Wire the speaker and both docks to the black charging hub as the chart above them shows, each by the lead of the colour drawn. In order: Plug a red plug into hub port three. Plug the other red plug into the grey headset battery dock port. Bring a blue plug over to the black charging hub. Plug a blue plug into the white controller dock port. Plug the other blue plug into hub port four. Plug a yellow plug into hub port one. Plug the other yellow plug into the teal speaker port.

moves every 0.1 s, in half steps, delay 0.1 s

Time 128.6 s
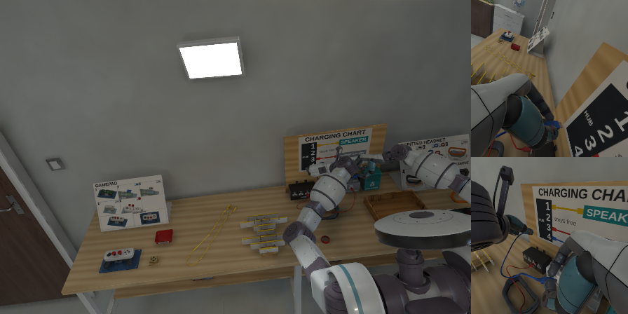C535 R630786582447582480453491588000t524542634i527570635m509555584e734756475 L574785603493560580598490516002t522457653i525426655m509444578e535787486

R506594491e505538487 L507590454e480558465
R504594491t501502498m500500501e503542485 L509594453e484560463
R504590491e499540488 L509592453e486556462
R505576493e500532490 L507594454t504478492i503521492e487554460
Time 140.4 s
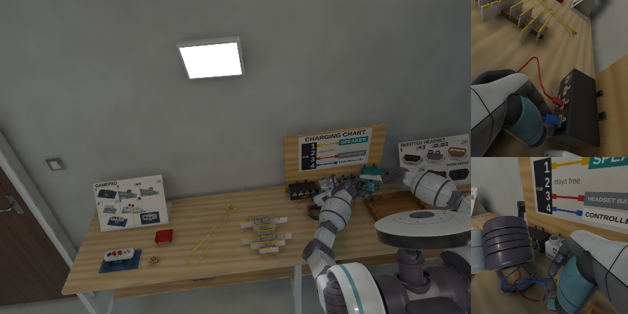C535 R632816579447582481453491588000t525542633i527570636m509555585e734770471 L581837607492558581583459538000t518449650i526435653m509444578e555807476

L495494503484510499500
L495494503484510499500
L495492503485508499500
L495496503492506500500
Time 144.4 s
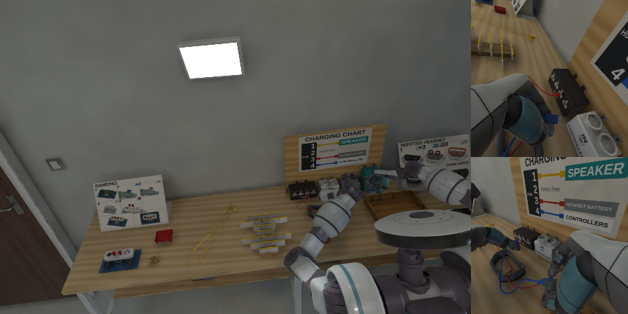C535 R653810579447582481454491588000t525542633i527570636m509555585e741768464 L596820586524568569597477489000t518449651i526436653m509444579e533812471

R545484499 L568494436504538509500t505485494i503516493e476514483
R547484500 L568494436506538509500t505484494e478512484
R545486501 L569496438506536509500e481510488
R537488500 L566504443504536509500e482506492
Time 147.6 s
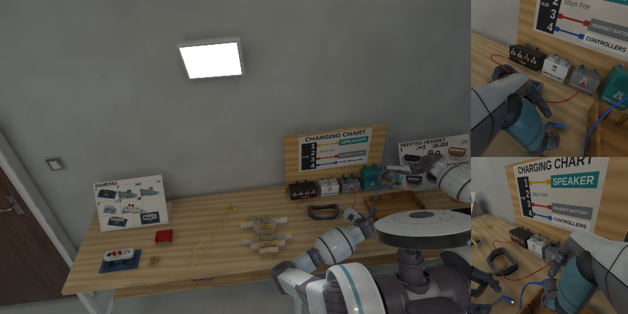C535 R667805579447582481453491588000t525542633i527570636m509555585e746765460 L627833553553570548567500426018t521469653i523415655m509445593e515819459

L500452498e501484514
L500464500e500488510
L500482500
hold
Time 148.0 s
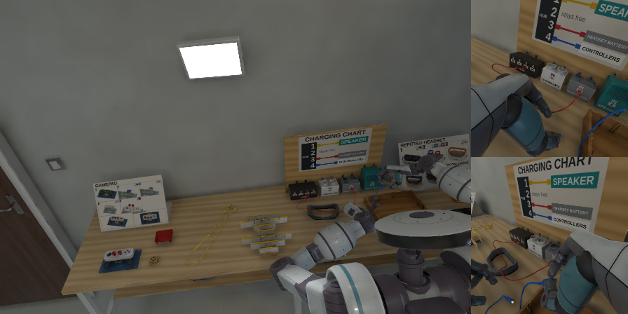C535 R667805579447582481453491588000t525542633i527570636m509555585e746765460 L627824553553570548567500426018t521469653i523415655m509445593e515816462

hold
hold
R487500499495500503500 L497480505503504493500
R471502496487502507500 L494454511503508487500e478488501
R452502494478504511500 L487428517506512480500e466480503
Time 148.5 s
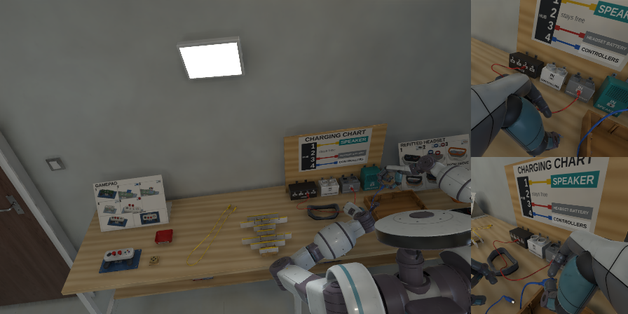C535 R667805578446582479454491588000t525542633i527570636m509555585e746765461 L627822553554569548566500425018t521469653i523415655m509445593e514816462

R441502492472504514500 L484410522509514476500e459476500
R437504491471504516500 L487404523508514472500e461478500
R437504491473504516500 L491412526509514474500e470480502
R451508492476504513500i501497498 L510450527506510482500
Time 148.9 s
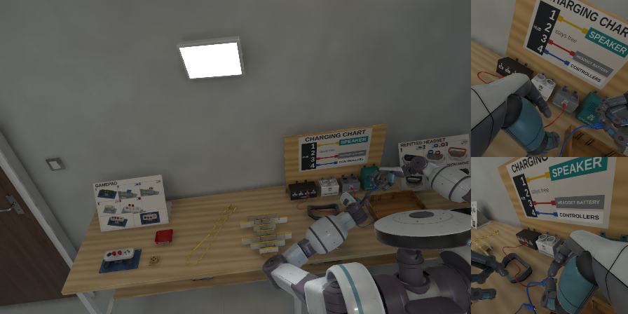C535 R654805576438571467456504590000t525542633i527570636m509555585e741767465 L625803558569556546559494419018t521469653i523415655m509445593e507811462

R464504495484502510500 L531486528504506489500
R484502499491502506500 L545516529
L549526527e544508513
L541526522e537504511
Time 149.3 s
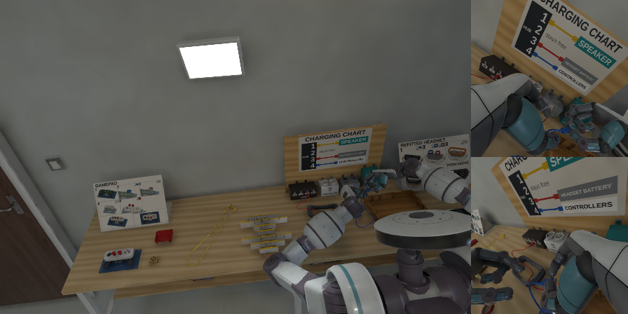C535 R646805575432561459458513590000t525542633i528569635m509555585e737769468 L630798563576548543553491416018t521469653i523415655m509445593e510811464

R500498498 L530518514
L514510507
hold
hold
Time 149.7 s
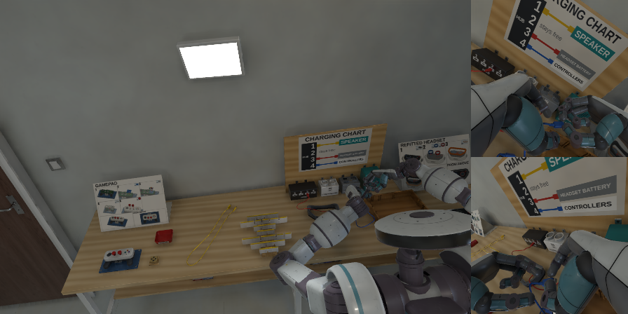C535 R646805575432561459458512590000t525542633i528569635m509555585e737769468 L637802567576548543553491416018t521469653i523415655m509445593e516811466

L500500500
Lt500498500i500501500
L503502503505502497500t500499500
L504506507511504496500t500494499i500505499m500500499
L504510509515504493500t500499500i500501500m500501500
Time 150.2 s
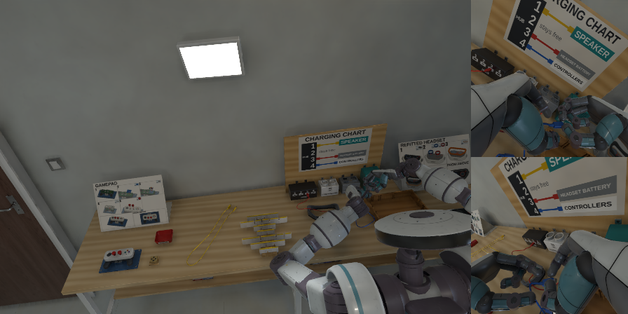C535 R646805575432561460458512590000t525542633i528569635m509555585e737769468 L638802568577546544552493415017t521468653i523416655m509445593e516813465

L506508511517504492500
L508508510513504493500t501494499i501506499m500500498
L510508508507502496500t500500501i500500501m499500500
L509506506503500497500t500499500i500501500
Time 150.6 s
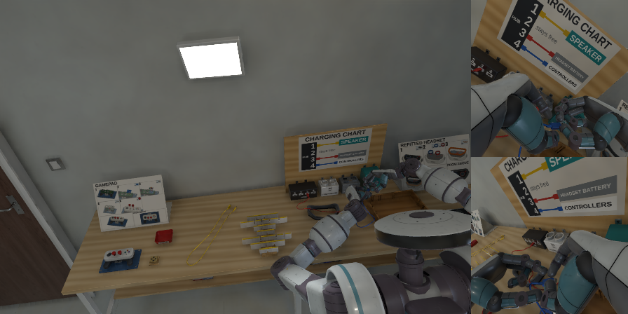C535 R646805575432561460458512590000t525542633i528569635m509555585e737769468 L639804570580539545550499413013t522465653i523418654m509446593e516816462

L509502504t500493498i501507498m500500498
Lt500501500i499500500m500500501
Li500498501
Lm500500502
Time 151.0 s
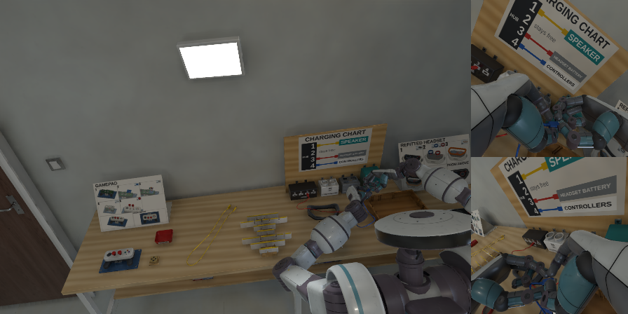C535 R646805575432561460458512590000t525542633i528569635m509555585e737769468 L640804571581537546550499413005t522460652i524424653m508446591e518817462

hold
Lt500499500i500502500
Lt500495500i500506500
hold
Lt500495500i501506500
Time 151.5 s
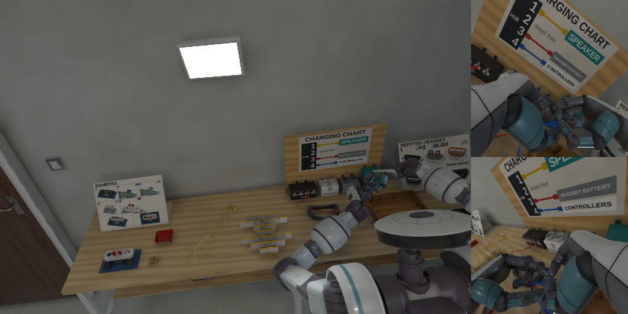C535 R646805575432561460458512590000t525541633i528569635m509555585e737769468 L640804571581537546550499413009t522463653i524421655m508446593e518817462

Lt500496500i501506500
Lt500496500i501506500
Lt500499500i500501500
Lt500492498i501509497m500500499
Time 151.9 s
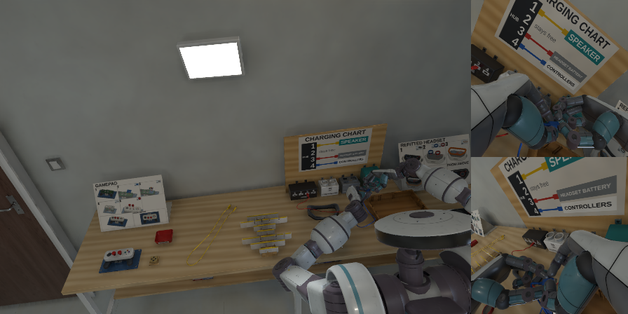C535 R646805575432561460458512590000t525541633i528569635m509555585e737769468 L640804571581537546550499413001t522458654i524428656m508446593e518817462

Lt501484495i503517494m500500496
Lt502479493i504523492
Lm500500496
Lm500500496
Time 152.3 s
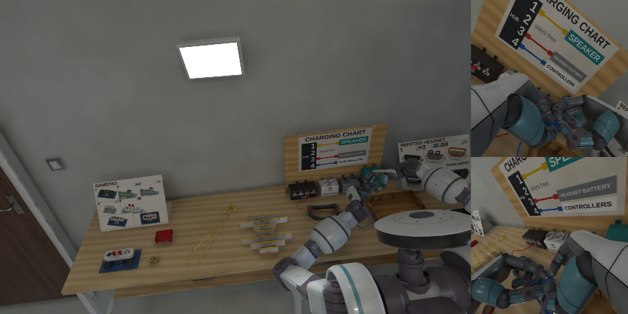C535 R646805575432561460458512590001t525541634i528569635m509555585e737769468 L640804571581537546550499413000t521457653i525429655m508446590e518817462

Rt501504499 Lm500500496
Ri500499500 Lm500500496
hold
Rt501505498i500498499m500500499 Lm500500496
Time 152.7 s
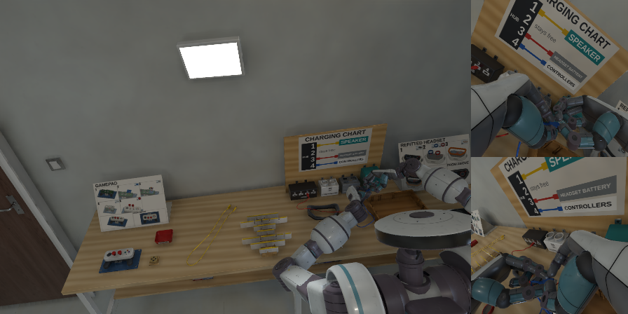C535 R646805575432561460458512590001t525541634i528569635m509555585e737769468 L640804571580537546550499413000t521457653i525430656m508446585e518817462

Rm500500498
Rt501506498i500497499m500500497 Lm500500496
Rm500500497
Rt501507497i501496498m500501497 Lm500499498
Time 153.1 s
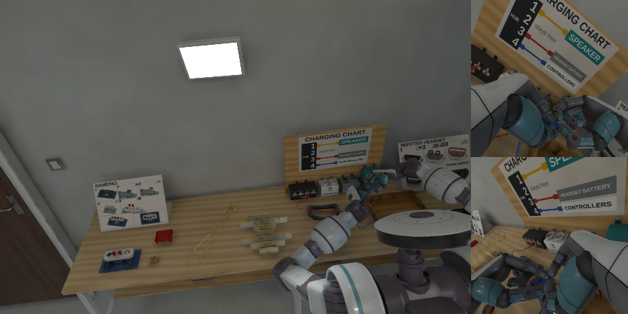C535 R646805575432561460458512590001t525541634i527569635m509555583e737769468 L640804571580537546550499413000t521456653i525429656m508446581e518817462

Rm500501497
Rt501505498i501497499m500500499
Rt500502499i500499499m500499501
Rt500499500i499500500
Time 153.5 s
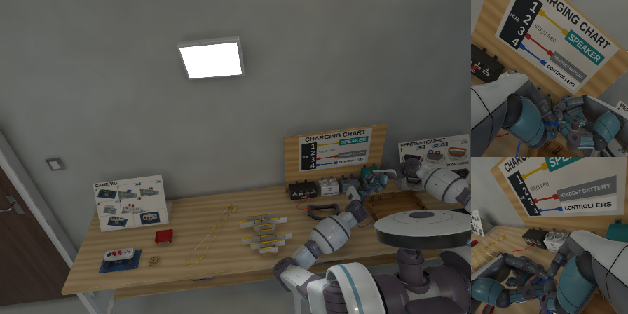C535 R646805575432561460458512590001t525541634i528568635m509556580e737769468 L640804571580537546550499413000t521456653i525430656m508445579e518817462

Ri499501500
Rt500499500i500502500
Rt500499500i500503500
Rt500497499i499504500
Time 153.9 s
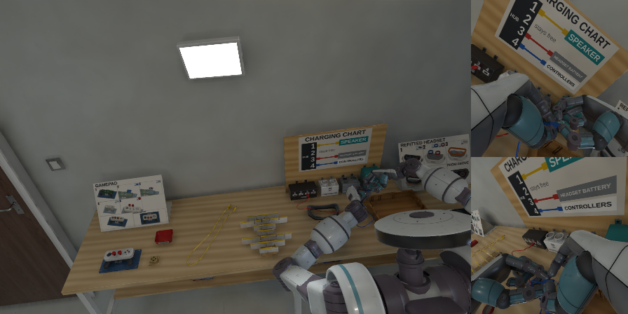C535 R646805575432561460458512590002t524539634i527569635m509555581e737769468 L640804571580537546550499413000t520456653i525430656m508445579e518817462

Rt500493500i499509500m500500504
Rt500491500i499510501m500500507
Rt500496500m500499509
Rt500501499m500500507
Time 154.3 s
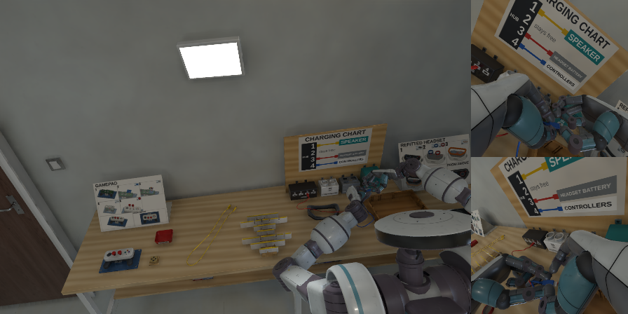C535 R646805575432561460458512590015t524531634i526580635m509554587e737769468 L640804571581537546550499413000t519456653i526430656m508445579e518817462

R507496505t500504499m500500505
R514492509
R523488513 Lt506480494m500499500
R530486516
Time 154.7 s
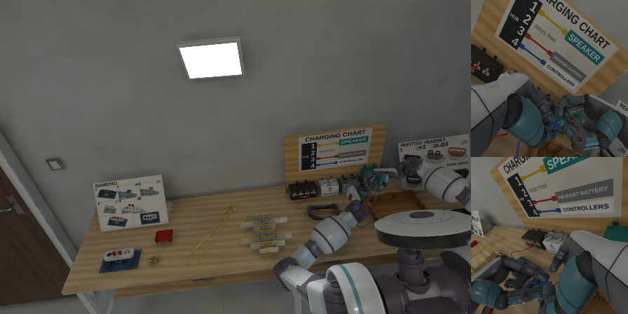C535 R648804576432561460458512590012t524535633i526581636m509554592e737769468 L640804571581537546550499413000t519456653i526430656m508445579e518817462

R532484518
R530484518
R526488515
R519490510
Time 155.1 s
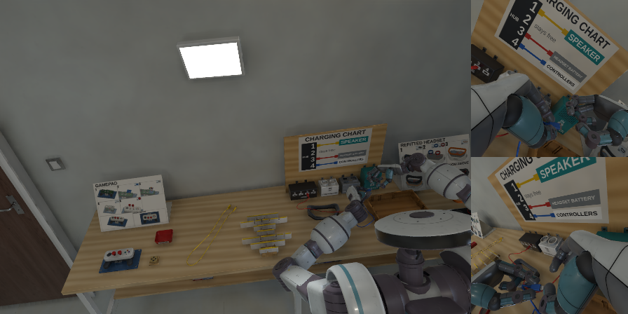C535 R655801580432561460458512590012t524535633i526581636m509554592e736768470 L640804571581537546550499413000t520456653i526430656m508444579e518817462

R509494506
hold
hold
R506492501505498497500e507488496 L495504503498494500500e504502501
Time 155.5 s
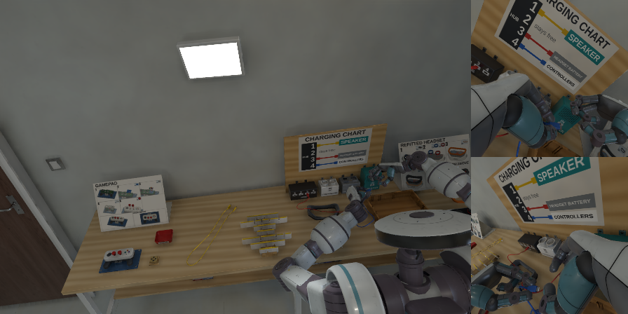C535 R656800581432561460458512590012t524535633i526581636m509554592e735767470 L640804571581537546550499413000t520456653i526430656m508444579e518817462

R515482501513498493500 L487508505496484501500e512510498
R525470501522498487500 L481512506494476499500e525518493
R531462500528496486500 L475516507494468499500e537522490
R535458501530496486500 L471518510492464500500
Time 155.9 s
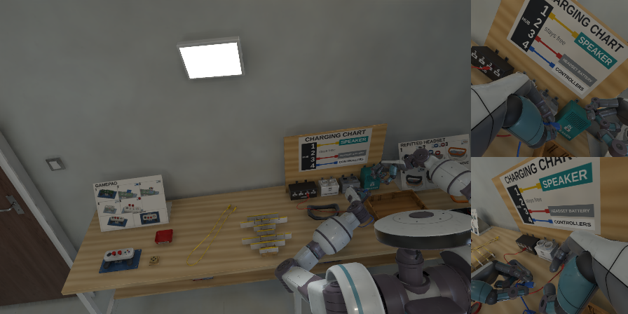C535 R660796581437570466457505590012t524535633i526581636m509554592e738764469 L637806572574539555561496421000t520456653i526430656m508444579e521819461

R533464501529496484500 L472518512492464500500
R527470500524496487500 L472518514492464502500
R516476501516498490500 L474518512490464502500e551510501
R508488500509498496500 L474516512490462500500e550504506
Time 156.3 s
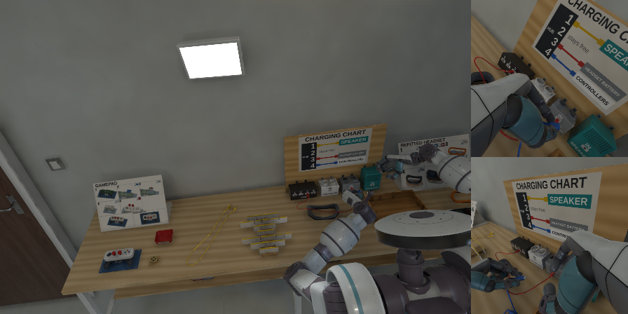C535 R667789582445581479454492588012t524535633i526581636m509554592e744760464 L630810575558543569579492439000t520456653i526430656m508444579e530824459

L472516514492462500500
R500502502500500500500 L472518514492464502500
R500500502 L472518514490464502500
L472518514490462500500t506480493e555492511
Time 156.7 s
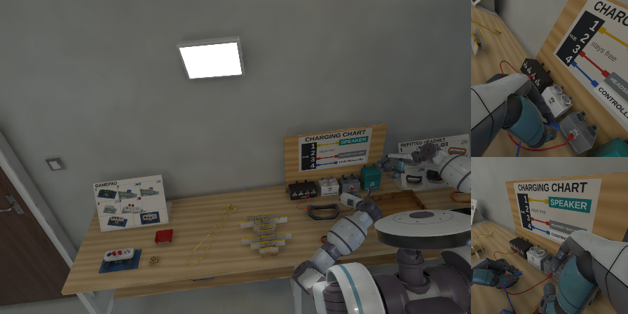C535 R668788582446582481454490588012t524535633i526581636m509554592e745759463 L623814579539547579592488462000t520456653i526430656m508444579e540825460

L472516514492462500500e554488515
L474516514492464502500e553484517
L474518514490464502500e544474525
L473516516490462500500e534460536
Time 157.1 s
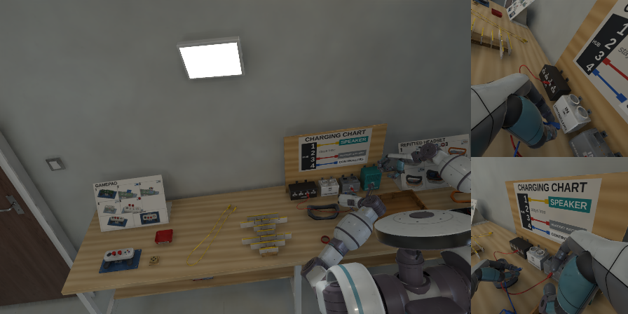C535 R668788582446582481454490588012t524535633i526581636m509554592e745759463 L616819581518553583598486488000t520456653i526430656m508444579e551823463

L471516516490464500500e531454538
L471516516490464500500e531452538
L473514516490466500500e532452536
L478514513492472502500e527460529
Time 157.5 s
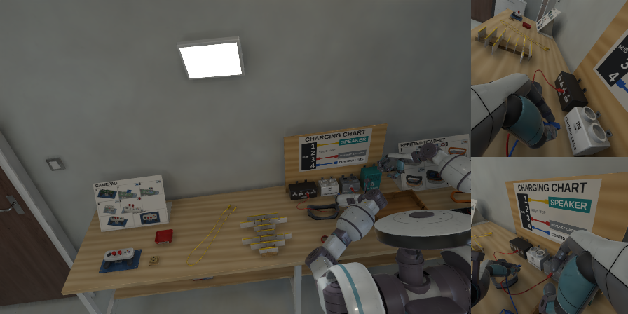C535 R668788582446582481454490588012t524535633i526581636m509554592e745759464 L609822585496558581598485516000t520456653i526430656m508444579e557814470

L486508509494480501500e521470522
L491504504496488499500e513484512
hold
L500500500
